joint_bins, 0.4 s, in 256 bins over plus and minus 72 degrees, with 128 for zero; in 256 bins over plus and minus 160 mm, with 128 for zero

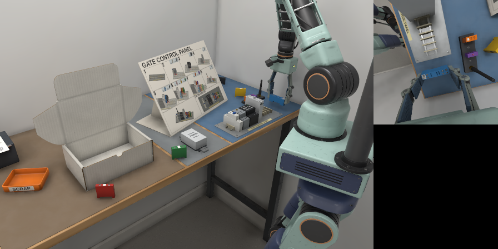R joints 27 38 -40 111 35 44 19, 268 -395 56, 0 -1 -100, 96 -28 0, 75. Torso joints 429. Base. Camera -66 886 617, 47 -73 -49, -84 -54 0

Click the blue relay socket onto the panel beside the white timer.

104 112 119 141 118 129 148 118 128 128 128 128
